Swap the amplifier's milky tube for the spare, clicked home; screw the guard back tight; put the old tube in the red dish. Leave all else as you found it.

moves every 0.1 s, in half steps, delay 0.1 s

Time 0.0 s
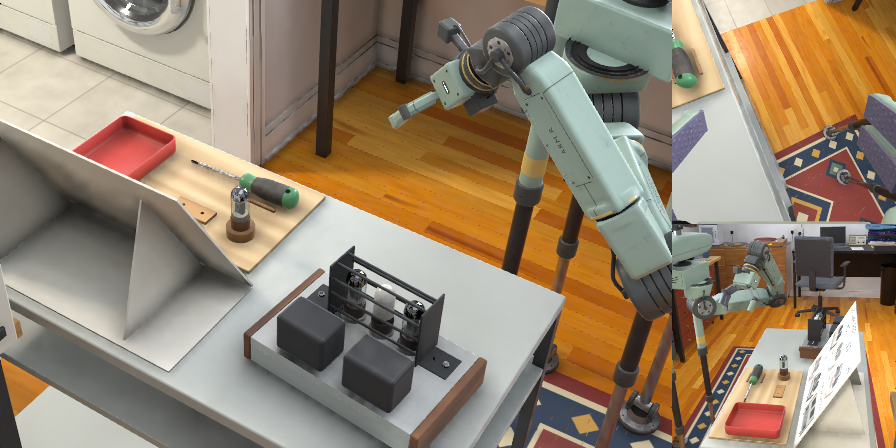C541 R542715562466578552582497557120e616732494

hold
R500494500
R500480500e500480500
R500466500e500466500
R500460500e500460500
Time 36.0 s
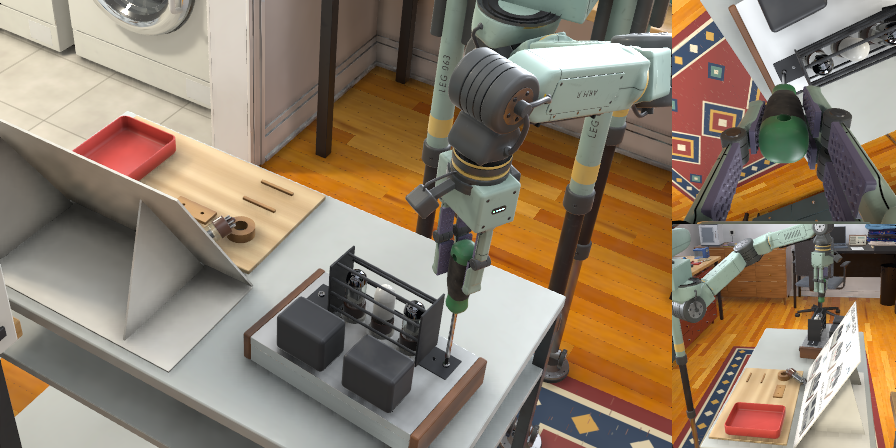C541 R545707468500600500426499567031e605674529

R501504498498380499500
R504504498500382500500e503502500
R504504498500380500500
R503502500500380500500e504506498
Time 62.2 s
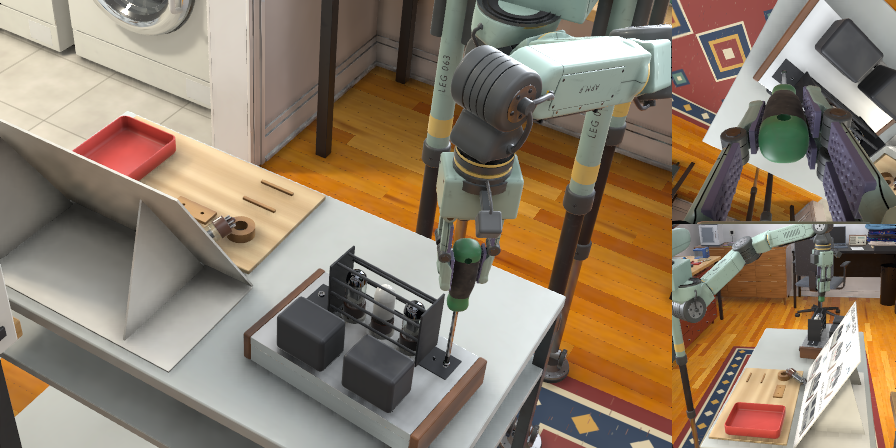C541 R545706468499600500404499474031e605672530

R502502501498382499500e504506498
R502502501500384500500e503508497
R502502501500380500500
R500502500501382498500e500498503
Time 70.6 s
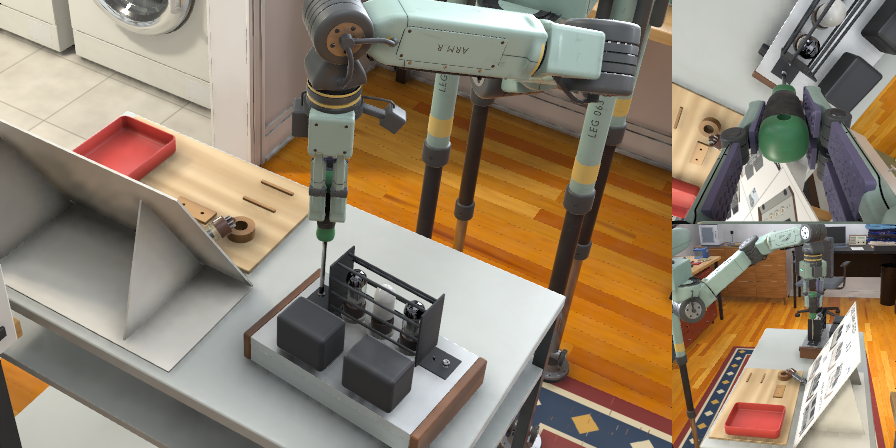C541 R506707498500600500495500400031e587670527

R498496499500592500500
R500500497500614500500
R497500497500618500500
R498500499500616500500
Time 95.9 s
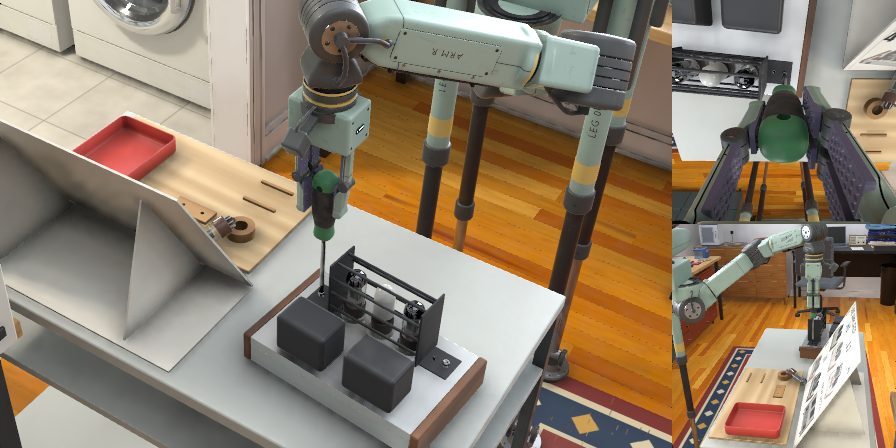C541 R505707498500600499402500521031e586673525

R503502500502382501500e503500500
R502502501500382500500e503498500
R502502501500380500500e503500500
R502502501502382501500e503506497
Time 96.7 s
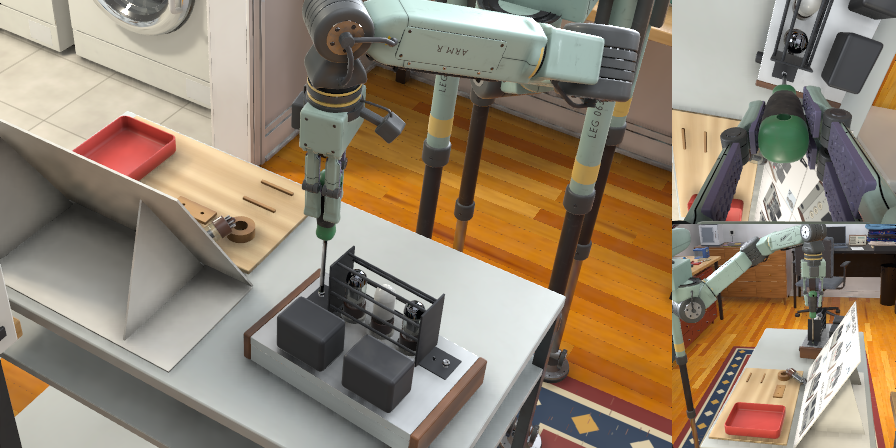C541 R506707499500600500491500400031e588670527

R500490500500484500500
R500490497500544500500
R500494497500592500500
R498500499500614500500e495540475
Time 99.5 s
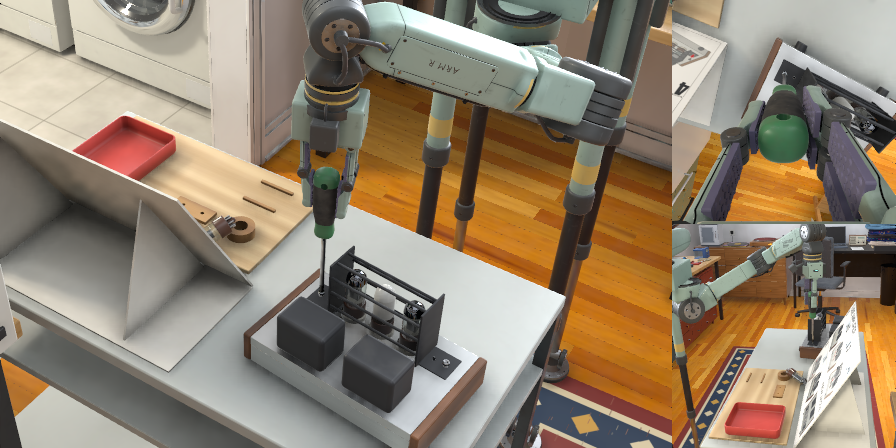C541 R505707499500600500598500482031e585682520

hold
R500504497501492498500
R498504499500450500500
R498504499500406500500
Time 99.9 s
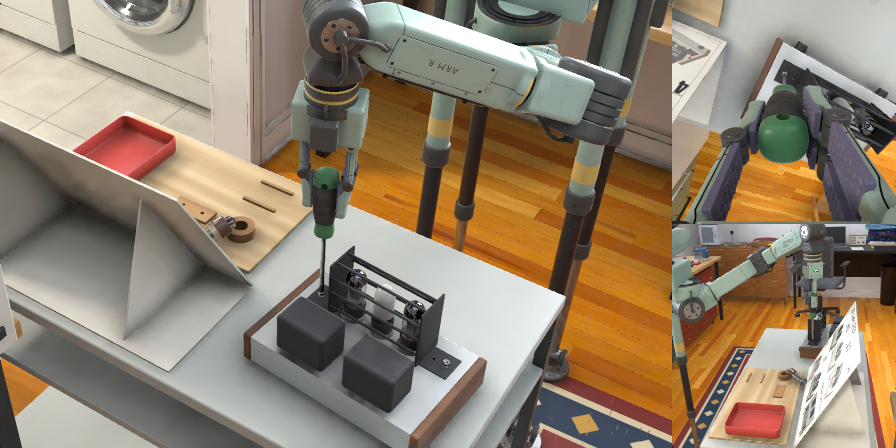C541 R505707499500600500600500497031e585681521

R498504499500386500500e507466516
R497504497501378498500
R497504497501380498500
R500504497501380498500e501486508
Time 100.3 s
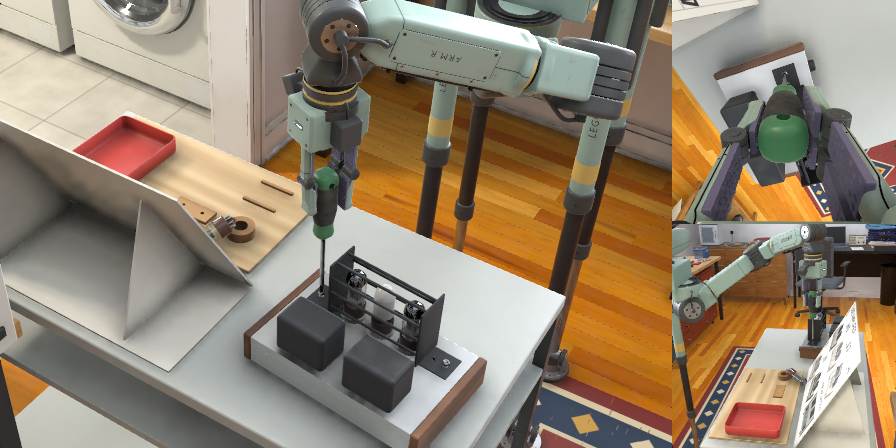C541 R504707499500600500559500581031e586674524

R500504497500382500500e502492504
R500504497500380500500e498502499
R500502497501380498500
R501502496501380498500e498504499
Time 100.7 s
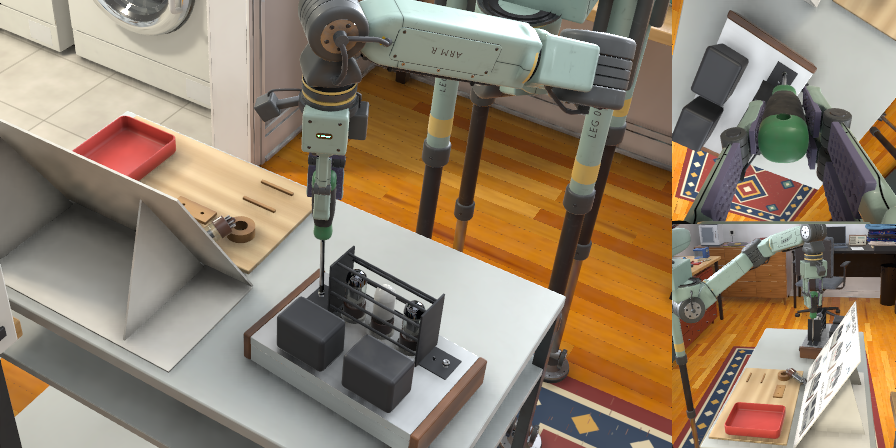C541 R504707498500600500487500599031e586673525

R503502497500380500500
R503502500500380500500e503504497
R503502500500382500500e503506497
R501502498503384500500e501508496
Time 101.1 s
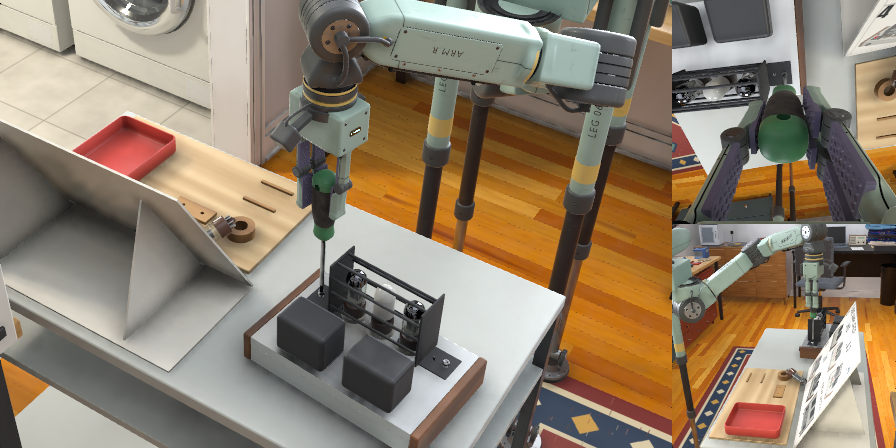C541 R505706498500600499415501552031e586673525

R503502500502380501500e502500501
R503502500500384500500e503502500
R502502501502384501500e504498501
R502502501502380501500e503500500
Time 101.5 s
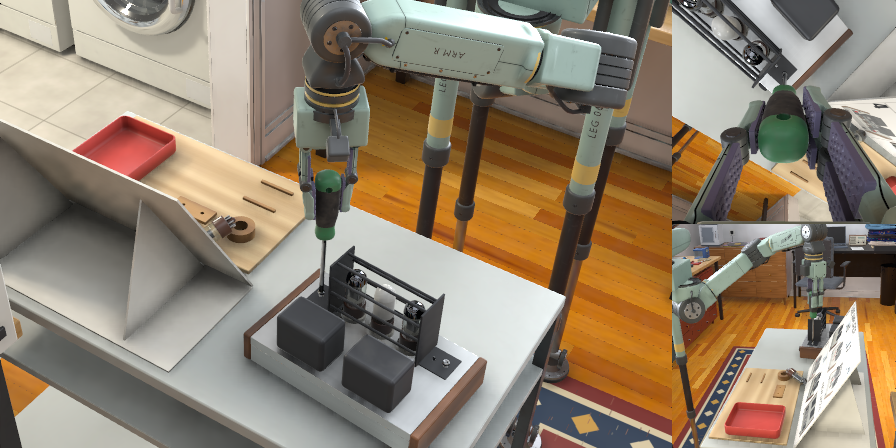C541 R505706498500600500410500456031e587673525

R502502504500382500500e504504498
R500502503500384500500e504504498
R500502503500382500500
R500502503502390501500
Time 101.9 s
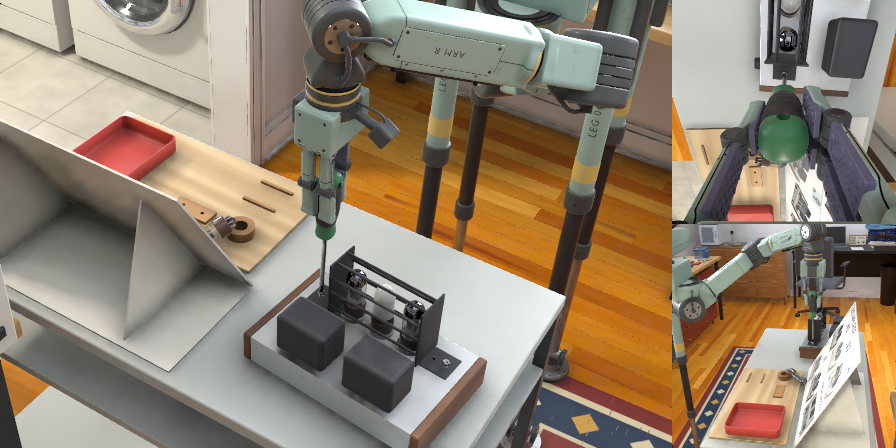C541 R506706498500600500475500403031e587672526

R500502500500428500500
R500502500
R500502500500496500500
hold
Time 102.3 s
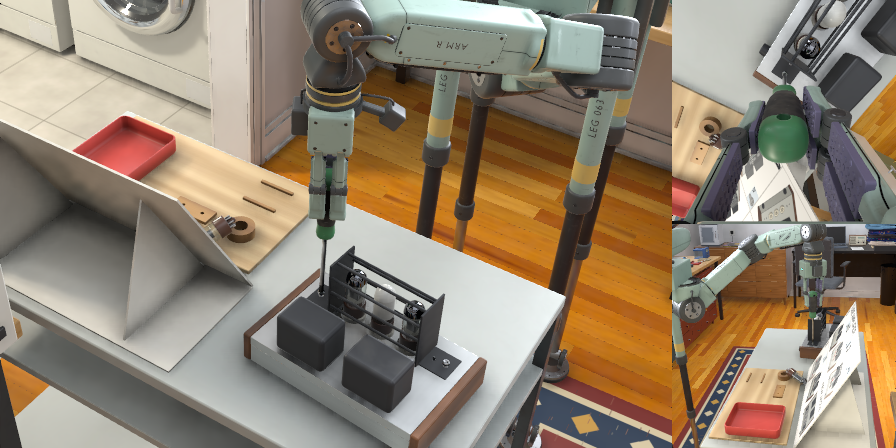C541 R506706499500600500496500400031e588669528

hold
R499482502500504500500
R498464506500508500500
R492456522500526500500
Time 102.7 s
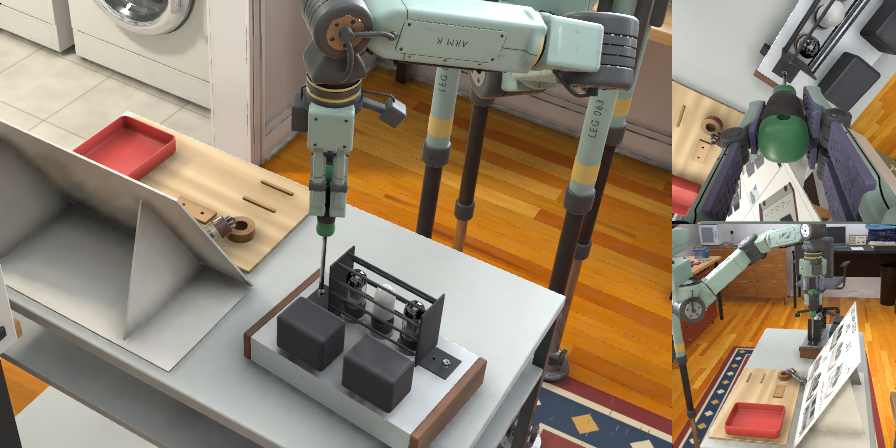C541 R505703499500600500494500400031e587668528

R485458542500548500500e486498501
R474470564498570499500
R467484579498586499500
R462494591500598497500
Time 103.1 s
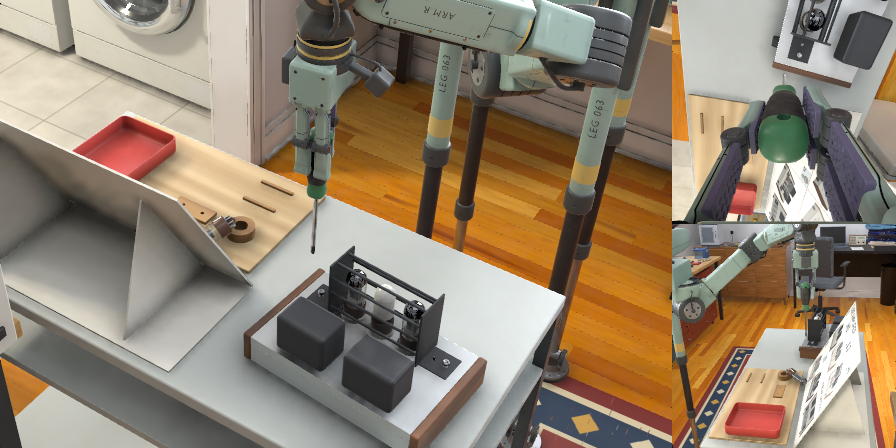C541 R499696514501600499440499420031e583668528

R459502594500602497500
R456506594498600499500e455522485
R458508593497598497500e448524487
R456508594496598499500e442520490
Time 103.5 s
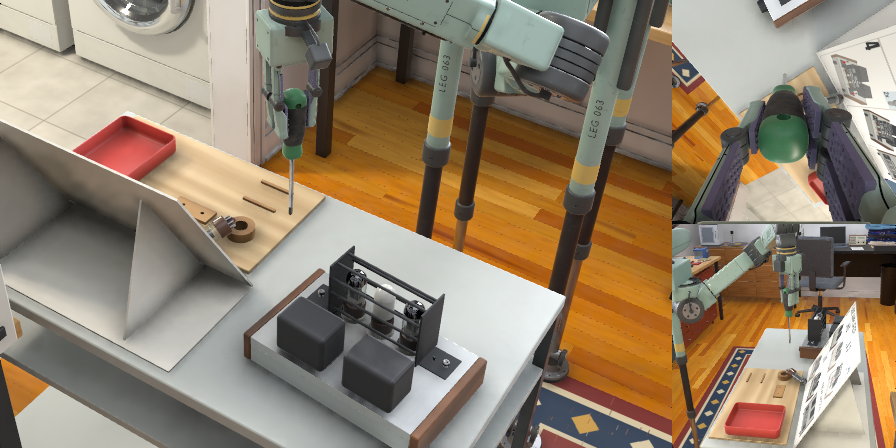C541 R491697532501600496403500474031e573671526

R455508596494600500500e440520493
R455510593494602500500
R455512590493604502500
R452514588493606505500
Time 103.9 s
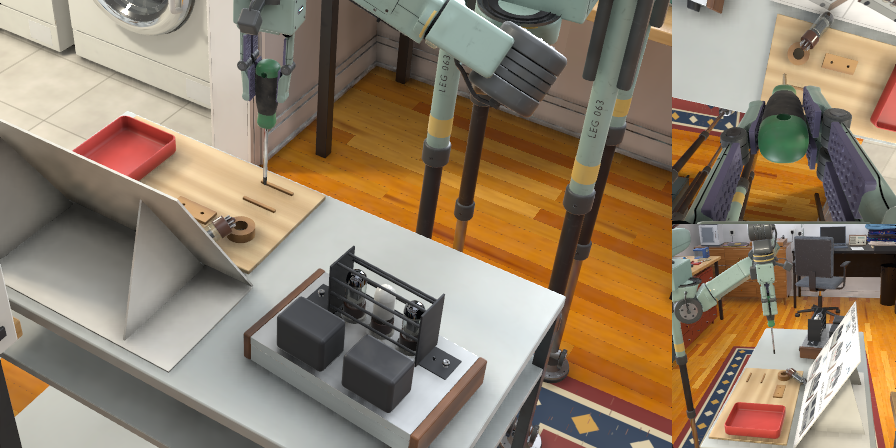C541 R480700555495600492418501557031e559675525

R453516583495608506500
R452518575496608507500
R450522568498608512500e457530501
R449528556500606513500e463536497
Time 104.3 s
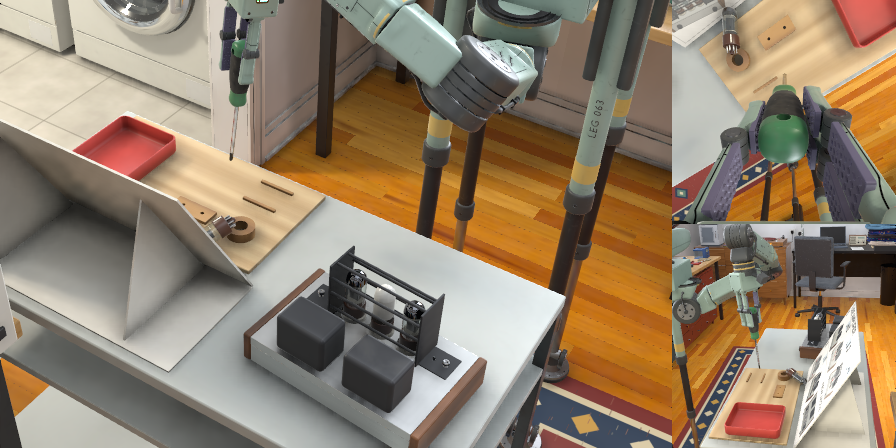C541 R469704571484599497485500599031e547682526

R446532548501606514500e460550495
R449540535502590513500e477540493
R456546523502572510500e481538494
R474542512502546507500e488538492
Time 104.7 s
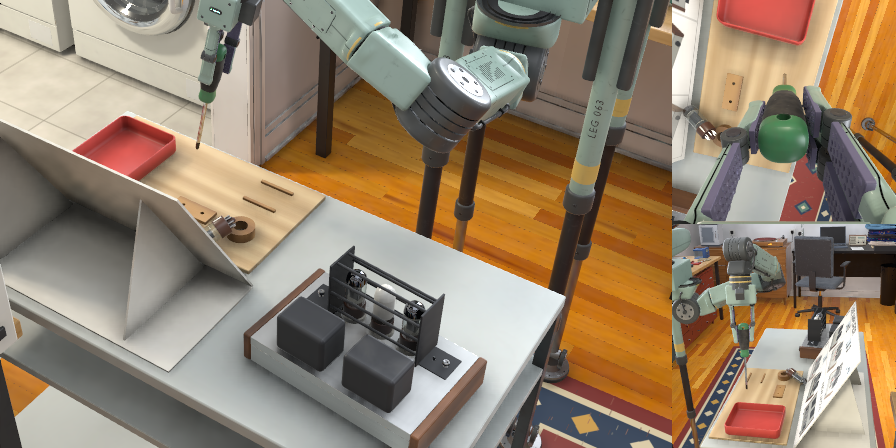C541 R460712577478597510541500591031e540691525

R485536505502524504500
R493522502502510501500
hold
hold
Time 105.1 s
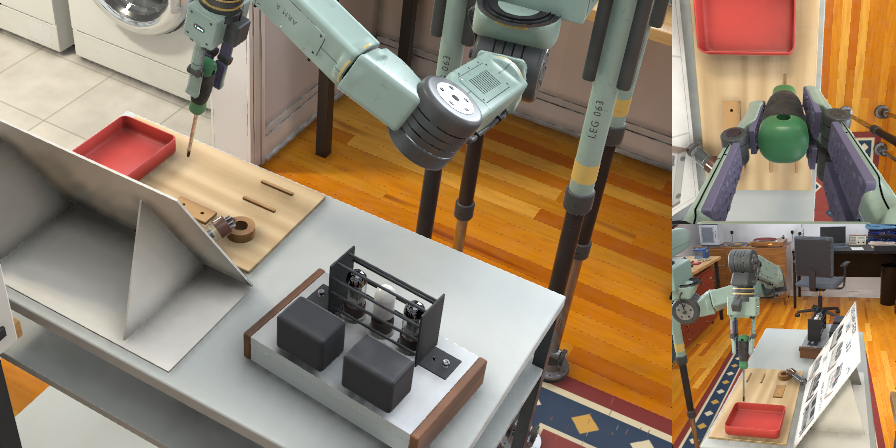C541 R458717578478597513552500586031e539695524

hold
R501510498499500502509
R504520495
R519522487500500500500
R535520477500500497500
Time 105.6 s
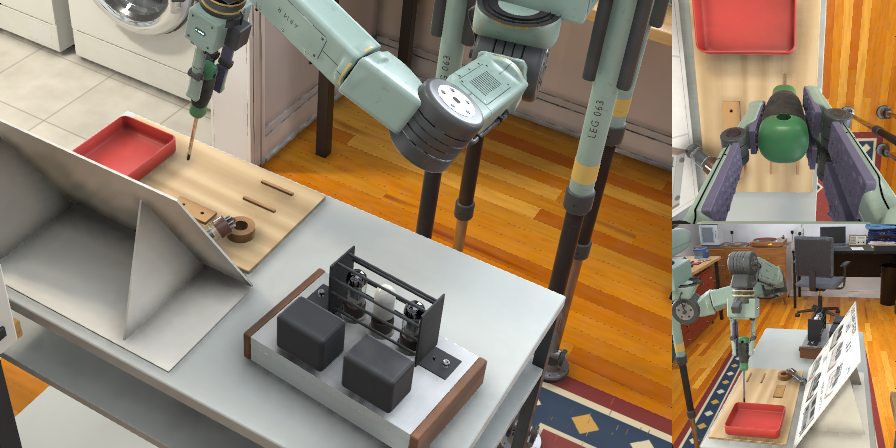C541 R459720578478597513552501586032e542697522

R543524474498500496500
R545530472497500495500
R545534472498500493500
R543536474
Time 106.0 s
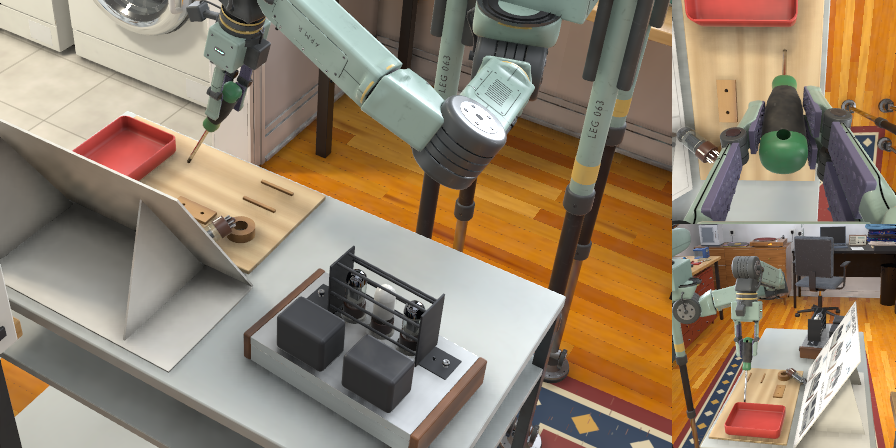C541 R468725572480597511552501586032e551701518

R539540476498500496500
R535544477497500495500
R531548482497500495500
R530550483497500495500
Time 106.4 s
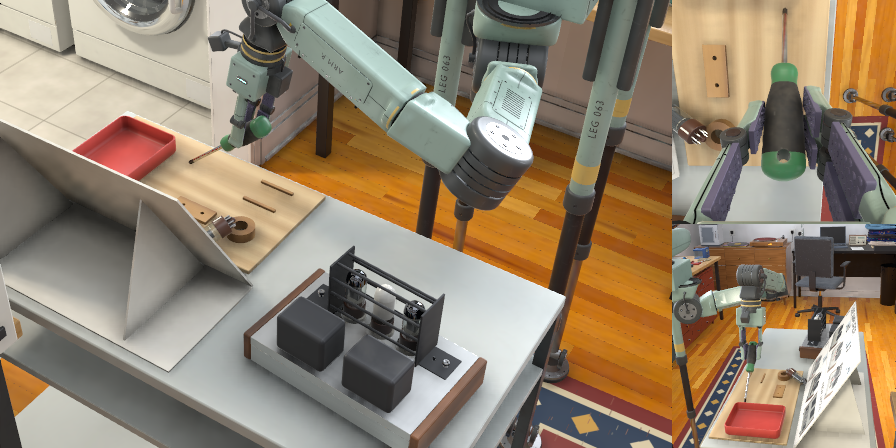C541 R477736566483598510552500586032e559706515

R526552485e522534493
R522554487498500496500
R516552490498500496500
R511546493497500497500
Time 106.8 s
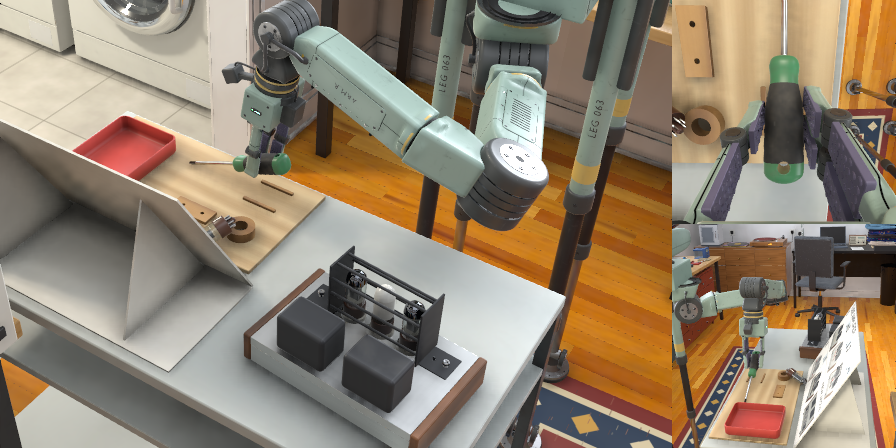C541 R481746564486599509552500586032e564713513

R507538495497500497500
R505532497
R504518498
hold
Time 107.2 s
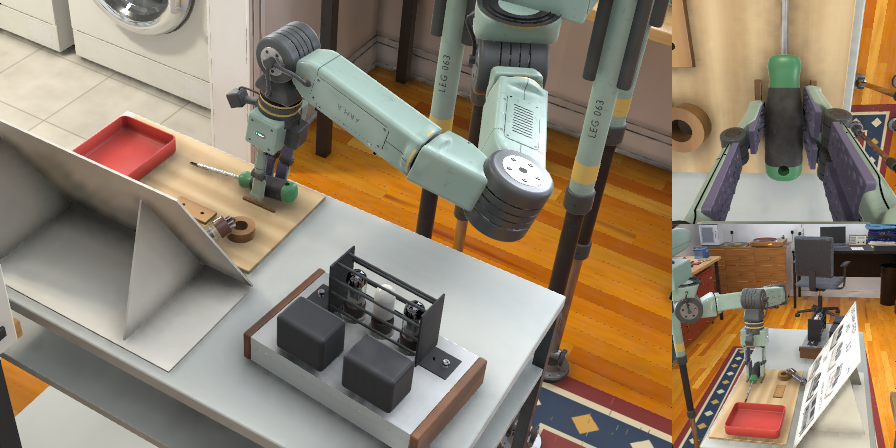C541 R483754563487599507552500586032e565716513

R500500500
hold
R500500500501500498512
hold
hold
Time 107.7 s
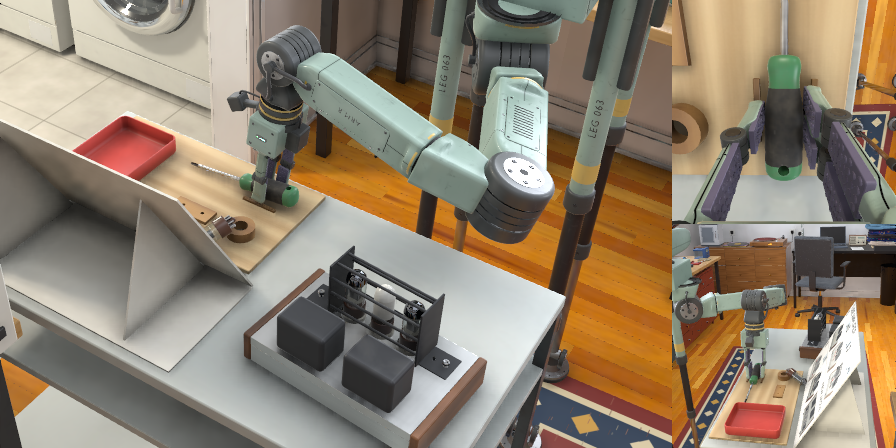C541 R483754563488599508552500586037e565716513

hold
R500496500
R500478500
R500456497
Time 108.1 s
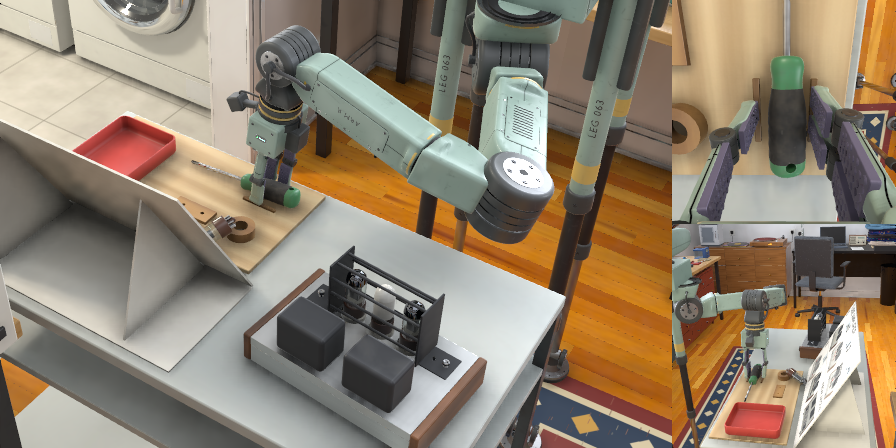C541 R483752563488599508552500586044e565715513

R506438490498502499500
R515432476498502499494e523438504
R527436450497502497500e550434503
R541446424497504495500e571438506
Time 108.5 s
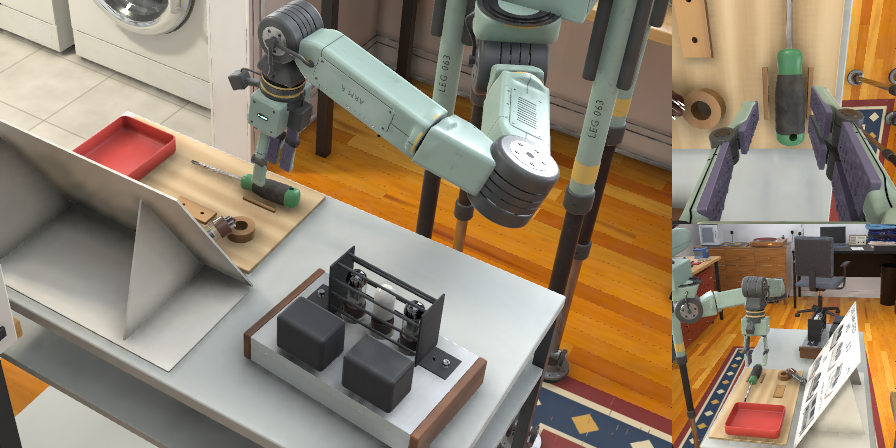C541 R485740559489599507552500585042e570704514

R545462407497504495500e574452508
R542480402497504495500e572458511
R536494396497504495500e558476510
R531500393495504493500
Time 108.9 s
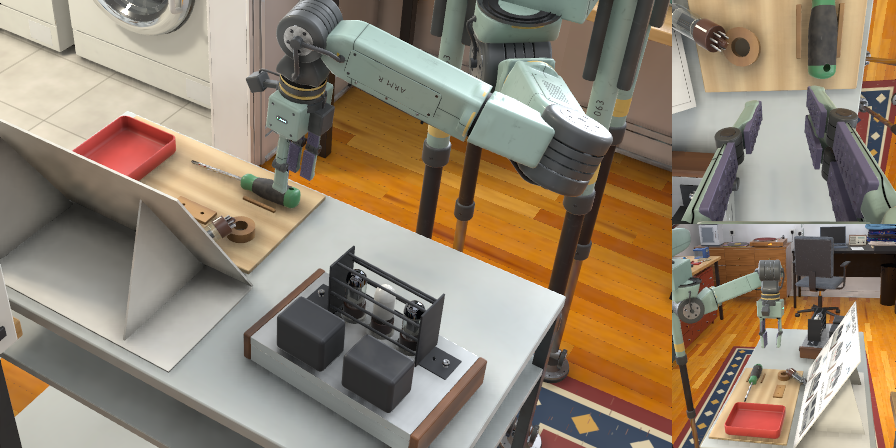C541 R495733536493600504555500583038e585695516

R528506393495504493500e529492506
R524510389495504493500e526480509
R523514393494504495500e515490505
R519516401495504496500e506504500
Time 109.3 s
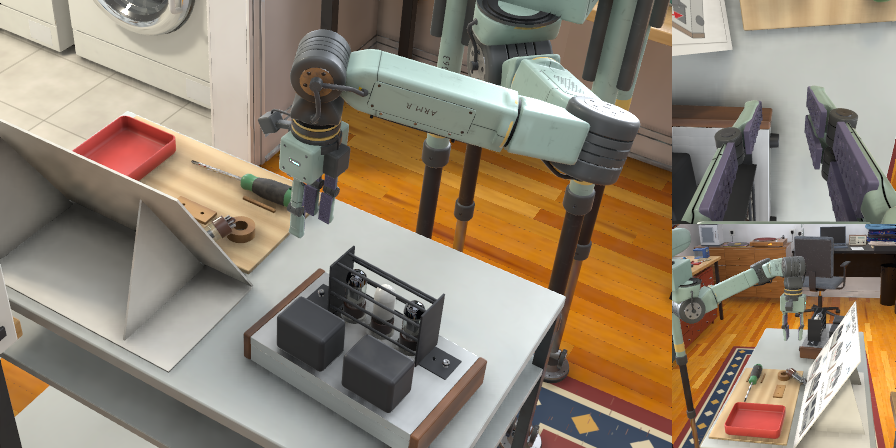C541 R501734515497600503558500582038e591693517

R515516418495504496500
R510514442
R505508473
hold
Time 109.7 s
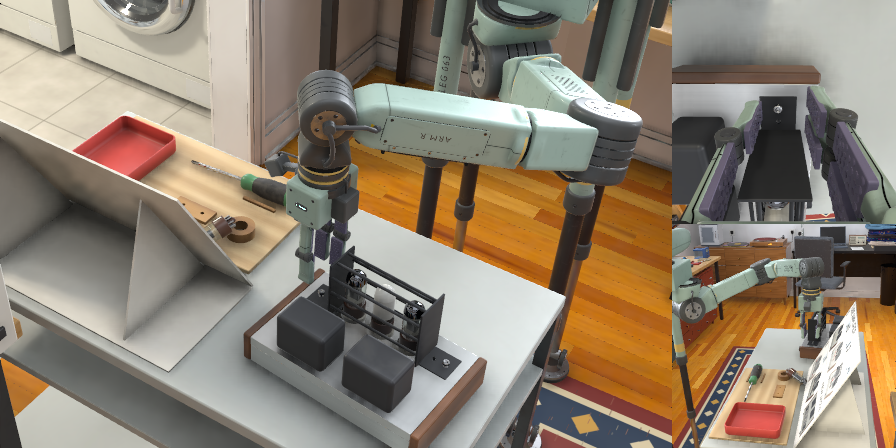C541 R504737500499600501560500580038e591695516

R500500500498500499500
hold
R499502502498500499478
R497516500
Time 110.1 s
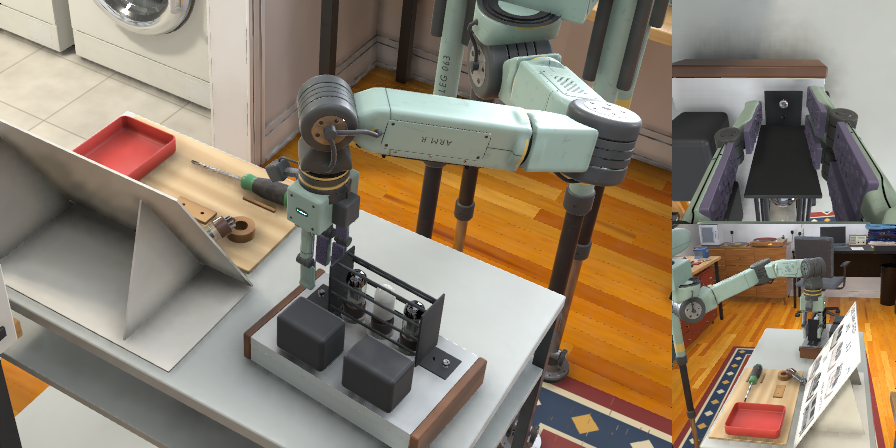C541 R504737499500600500560500580038e590695516

R497532500
R499538502
R499532502
R500516500
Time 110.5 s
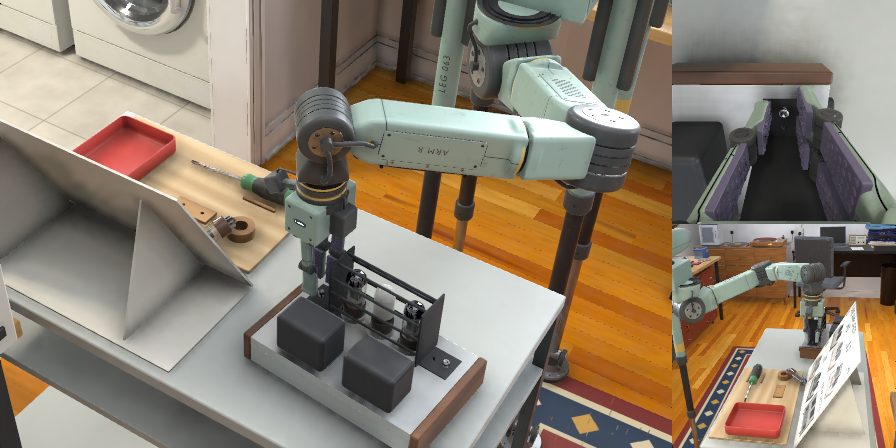C541 R503744499500600500560500580016e591698516

hold
hold
R500500500500500500491
hold
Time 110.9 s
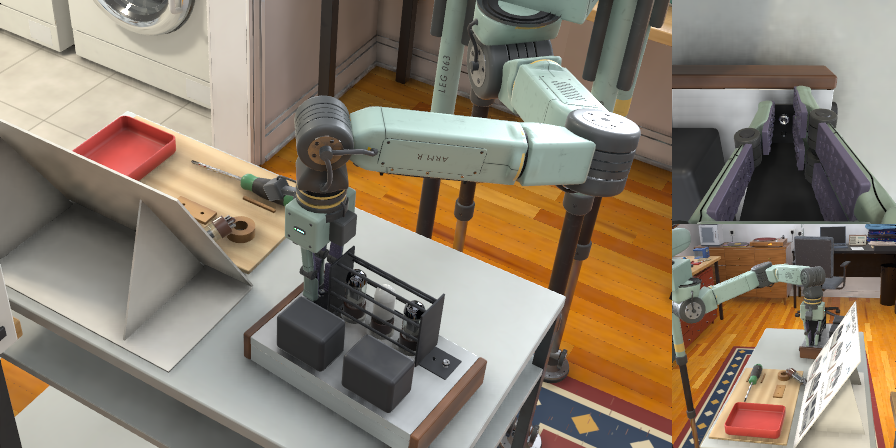C541 R503745499500600500560500580016e591698516

hold
hold
hold
hold
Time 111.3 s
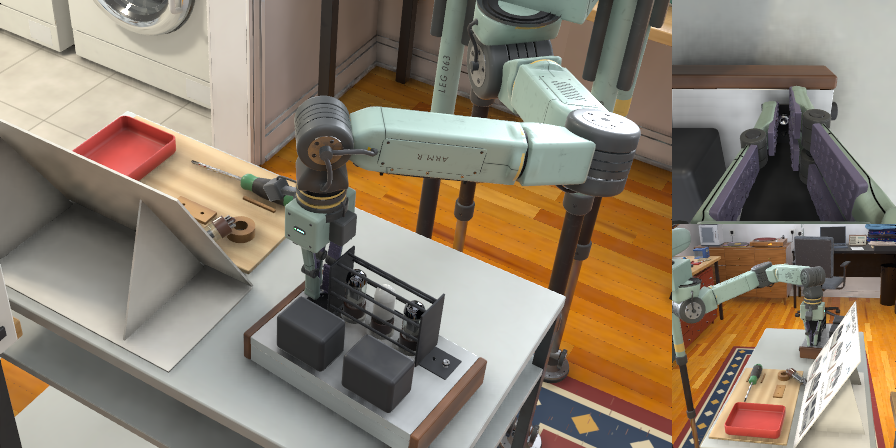C541 R503745499500600500560500580008e591698516

R500500500500500500497
R500498500
R500496500
hold
hold
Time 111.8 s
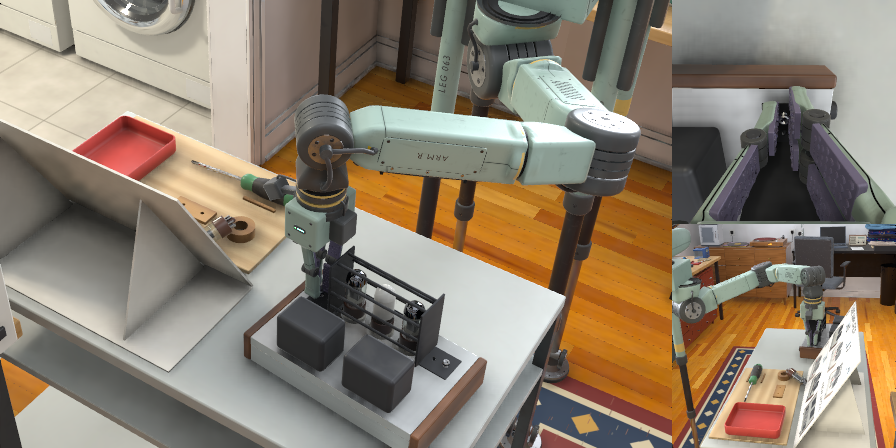C541 R503744499500600500560500580008e591698516

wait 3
R499480502
R495460503
R477448517
R454448532500498500500
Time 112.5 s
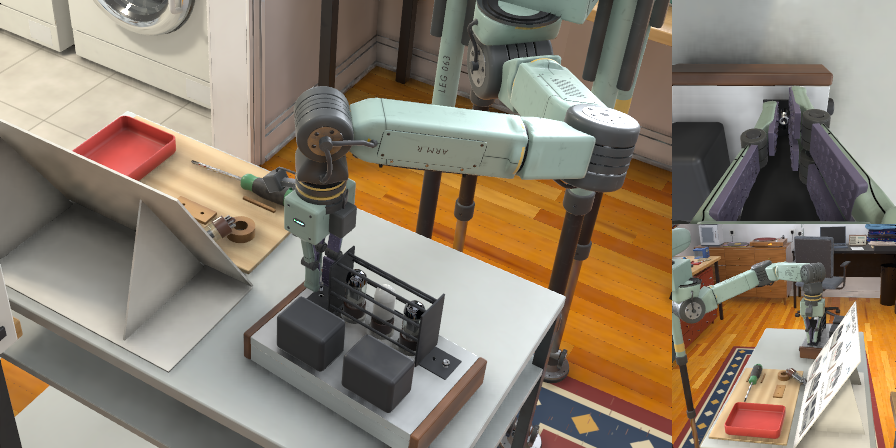C541 R503739500500600500560500580008e588694516

R432464549500496500500
R417480560
R410494565500496500500
R407502565
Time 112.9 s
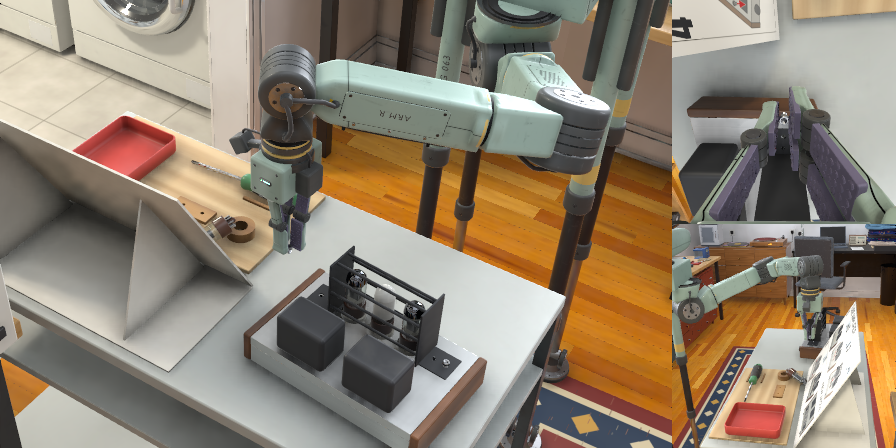C541 R487732511500600500558500582008e572690517

R412508567500496500500
R415512569500496503500
R416516573500496503500
R422520576
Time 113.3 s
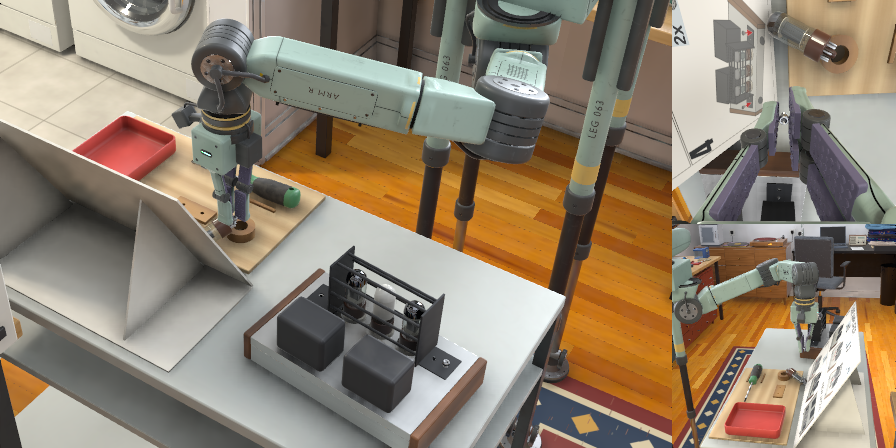C541 R465735528500600500555500584008e554689520

R431524583500496500500
R439528590
R452536593499496502500
R466544586
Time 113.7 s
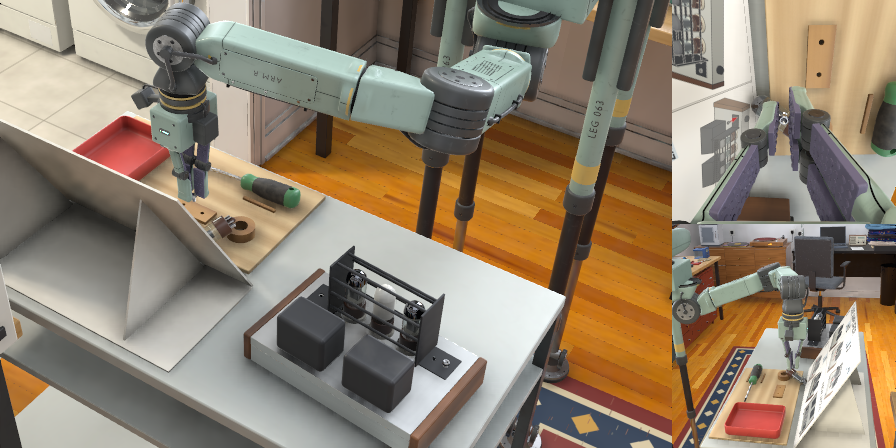C541 R453740544501600500553500585008e539691525

R481548560502498501500
R491544532
R498526512
hold
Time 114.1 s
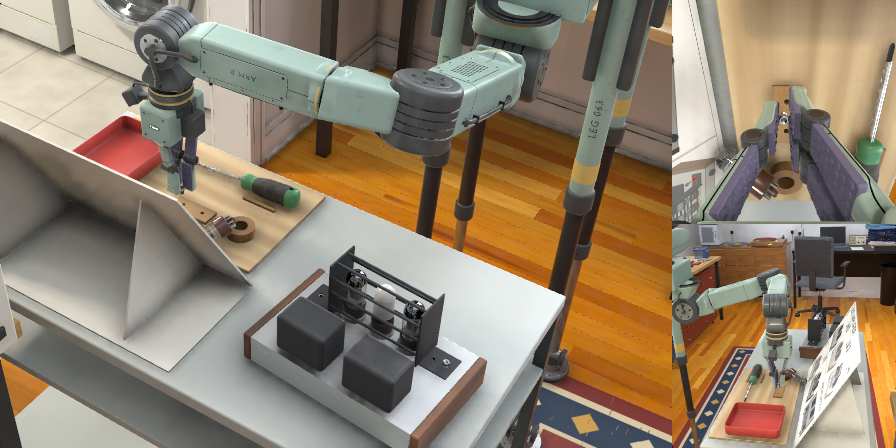C541 R450749556501600500552500586008e535694527

hold
hold
R498512499
R498522499
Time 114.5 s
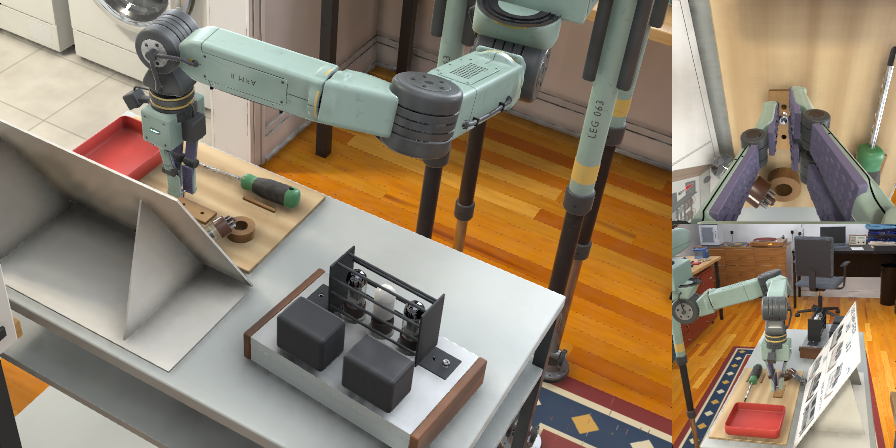C541 R450750556500600500552500585008e535694526

R500524500
R500518500
R500510500
R500504500
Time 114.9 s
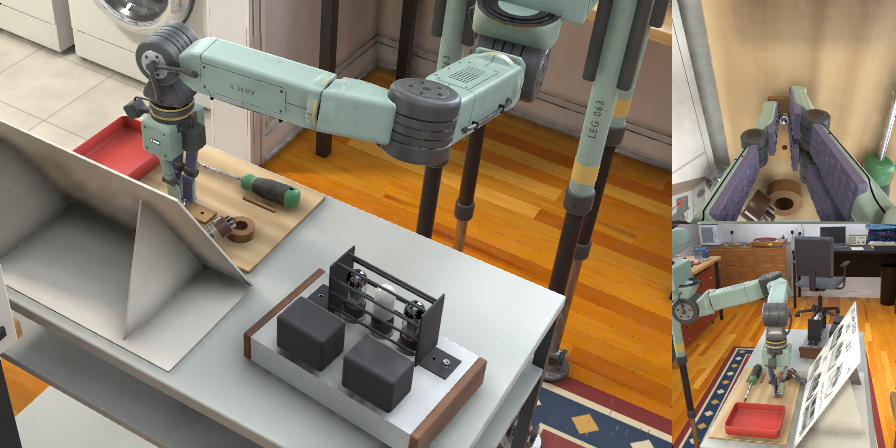C541 R449754556500600500552500585008e535696526

hold
hold
R500502500
R500504500500500500510
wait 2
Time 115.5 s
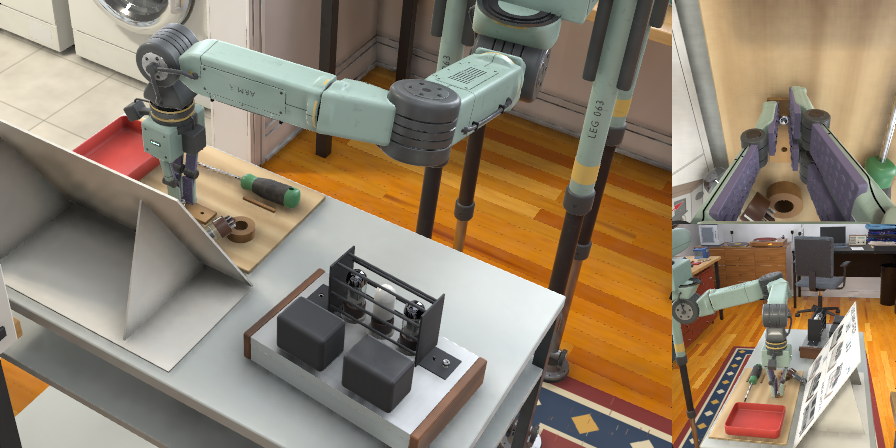C541 R449755556500600500552500585010e535697526

hold
R500496500
R500478500500498500500
R504454495499496502500
